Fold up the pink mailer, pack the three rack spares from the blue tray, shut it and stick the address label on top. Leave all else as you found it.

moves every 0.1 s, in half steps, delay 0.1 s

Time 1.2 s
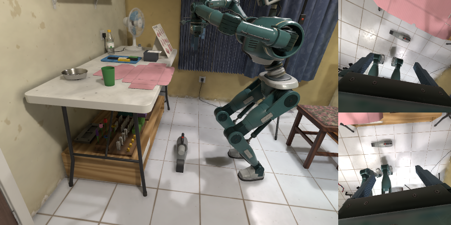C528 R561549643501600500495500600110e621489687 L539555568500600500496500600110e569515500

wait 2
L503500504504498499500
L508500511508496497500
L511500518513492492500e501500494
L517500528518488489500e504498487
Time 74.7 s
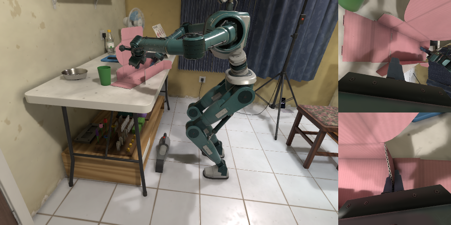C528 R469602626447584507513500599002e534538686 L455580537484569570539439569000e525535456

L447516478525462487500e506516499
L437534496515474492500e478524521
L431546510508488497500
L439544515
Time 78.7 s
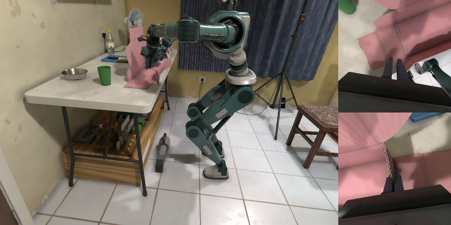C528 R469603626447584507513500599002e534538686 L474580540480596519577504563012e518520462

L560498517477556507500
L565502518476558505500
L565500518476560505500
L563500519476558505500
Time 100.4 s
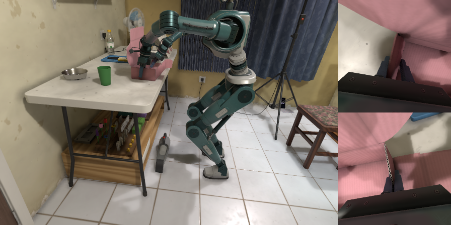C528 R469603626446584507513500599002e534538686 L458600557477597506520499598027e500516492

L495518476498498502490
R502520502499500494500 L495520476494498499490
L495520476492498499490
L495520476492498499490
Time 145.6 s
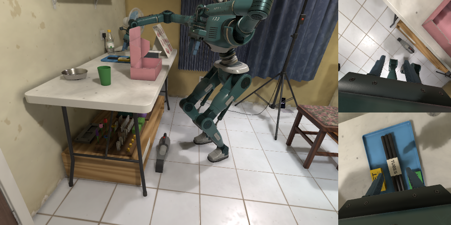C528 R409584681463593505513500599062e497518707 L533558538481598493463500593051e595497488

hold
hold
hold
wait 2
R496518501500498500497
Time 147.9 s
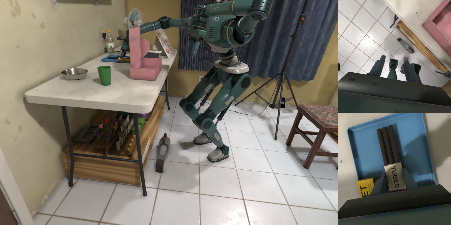C528 R402603681463593504511500599043e491529698 L533558538481598493463500593051e595497488

R500480500
R500458500
R500436500e506464513 Le500502500
R502428500
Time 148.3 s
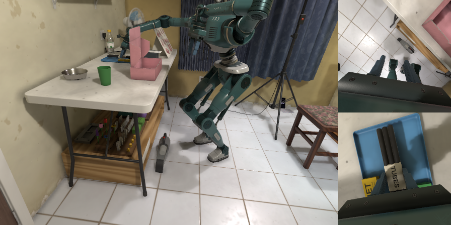C528 R402595681463593504511500599043e492524700 L533558538481598493463500593051e595497488

R502438500
R500460500
R500482500
hold
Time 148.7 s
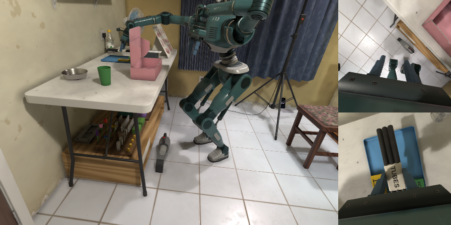C528 R402586681463593504511500599043e493520702 L533558538481598493463500593051e595497488

hold
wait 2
R508480497500496500500
R517458495500492500500
R527430491500490500500
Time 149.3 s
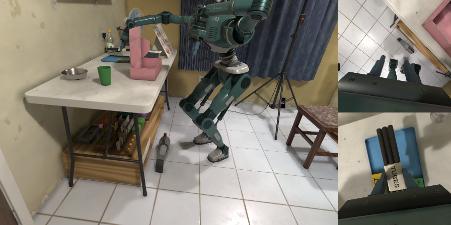C528 R404581681463593503508500600043e495518704 L533558538481598493463500593051e595497488

R537412490500488500500e526466536
R540402487500486500500e530462536
R540402487500484498500e527468528
R540402487500484498500e524470522
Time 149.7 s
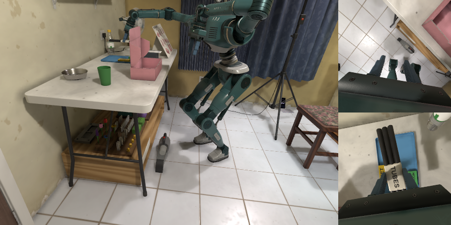C528 R411564678462593500499500600043e499513710 L533558538481598493463500593051e595497488

R542404487500486498500e524474520
R544402485500484500500e521474517
R548404482500482500500e521476515
R557412476500476498500e521480515
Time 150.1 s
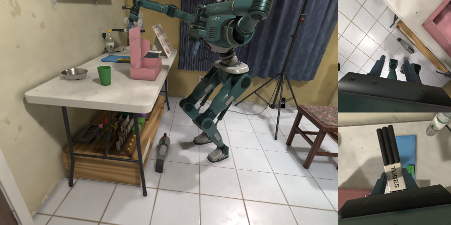C528 R420543676462593496488500599043e504507714 L533558538481598493463500593051e595497488

R566422469500470498500e521486517
R575430463500466500500e521488517
R580434458500462500500
R582442456500462498500
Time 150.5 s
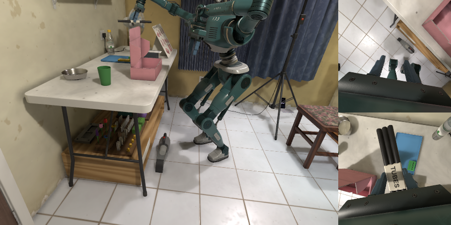C528 R435527669464592488466499594043e509504718 L533558538481598493463500593051e595497488

R582454456500460498500
R585476451500458500500
R591500448500454500500
R595520448500452498500
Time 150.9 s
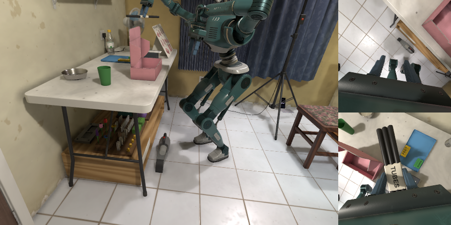C528 R455519658470593477437499577043e513504722 L533558538480598493463500593051e595497488

R595530452500452498500e518516521
R593542464500456498500
R590554481500462498500
R588564493500464498500
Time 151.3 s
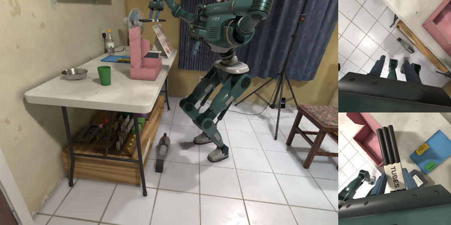C528 R472526650478593470417499556043e516507726 L533558538481598493463500593051e595497488

R585568498500466498500
R581572501500468498500
R571576500500470498500
R544582497500474500500
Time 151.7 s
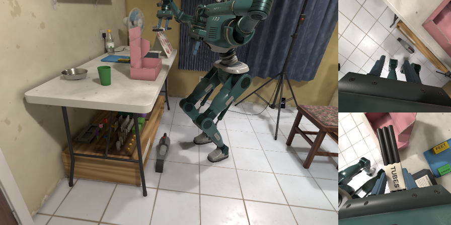C528 R490541650487593465406500535043e524518733 L533558538481598493463500593051e595497488

R515592491500478500500
R492600487500482500500
R479604485500486500500
R477600482500488500500
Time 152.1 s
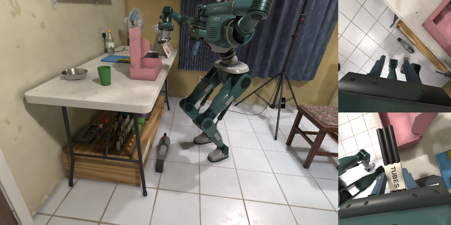C528 R493561648493593463402500520043e528524735 L533558538480598493463500593051e595497488

R477590473500488500500
R480564453500490502500e445478464
R482538428e424464448
R484514405500498502500e411454430
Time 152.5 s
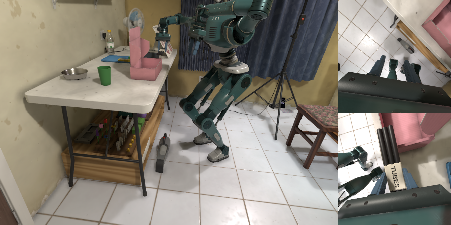C528 R489578640496593463401500511043e521522732 L533558538480598492463500593051e595496488

R486504393500500500500e408454412
R488498391
R486498391
R480496394
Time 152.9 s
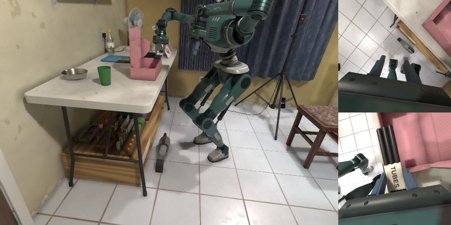C528 R485579616496593463401500511043e499512708 L533558538481598492463500593051e595497488

R473496397
R460496403e460486403
R448496409
R452496429
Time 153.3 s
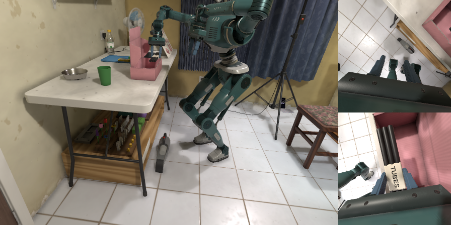C528 R477579595496593463401500511043e489509688 L533558538480598492463500593051e595497488

R466498451
R482498475
hold
R498498498
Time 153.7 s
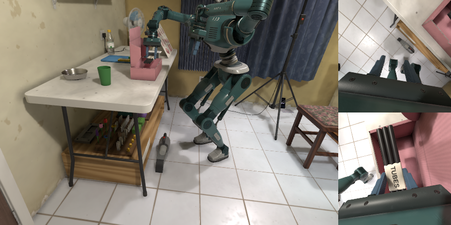C528 R472579588496593463401500511043e487510681 L533558538481598493463500593051e595497488

hold
R498502498
R500518498
R499538494
R499558492e493522483
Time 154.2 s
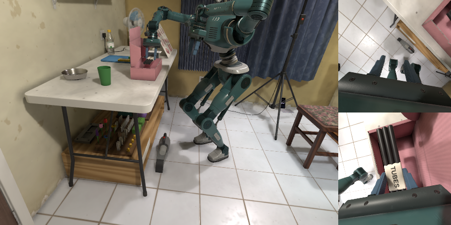C528 R472583588496593463401500511043e487512680 L533558538480598493463500593051e595497488

R498568490e492524479
R498562486
R497550482
R497536482
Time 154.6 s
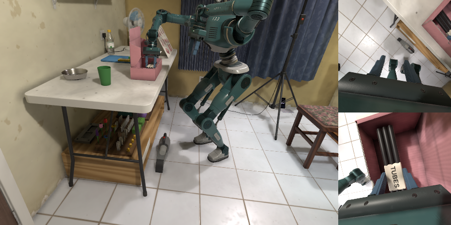C528 R472596585496593463401500511043e485518675 L533558538480598493463500593051e595497488

R500524486
hold
R500502500
R502500510
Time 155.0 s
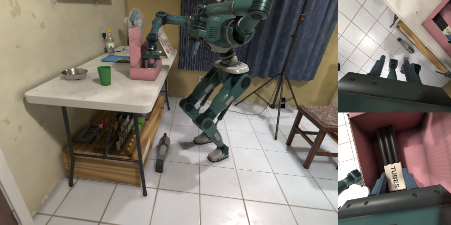C528 R472599583496593463401500511043e485520673 L533558538481598493463500593051e595497488

R503504518
R500508514
R499512506
R500514500
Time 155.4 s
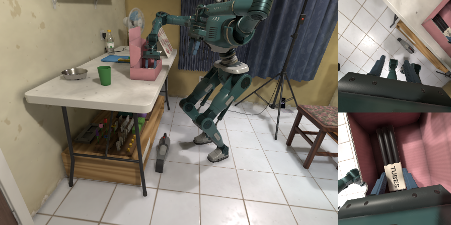C528 R472600586496593463401500511043e485520675 L533558538481598493463500593051e595497488

R500514498500500500510
R500510500
hold
hold
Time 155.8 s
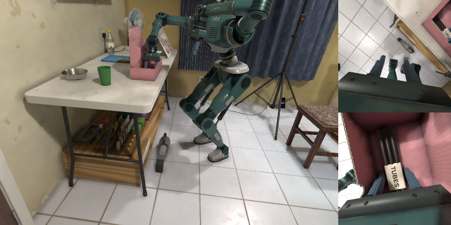C528 R472602585496593463401500511053e485522674 L533558538481598493463500593051e595497488

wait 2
R500484500
R500468500
R500444500e503470508
R502424500e506458513
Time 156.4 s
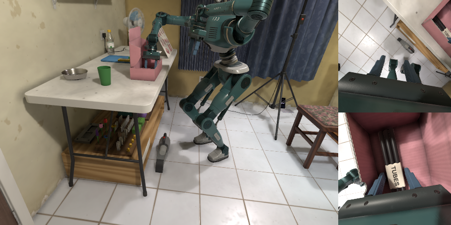C528 R472599586496593463401500511053e485520675 L533558538481598493463500593051e595497488

R505414507e509454519
R513422520
R527446542
R539470564
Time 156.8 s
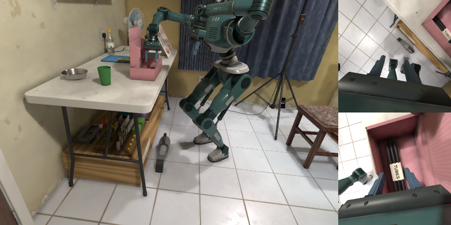C528 R473583588495593463401500511053e487511680 L533558538481598493463500593051e595497488

R546490582
R546498592
R534502598e544504596
R523502604
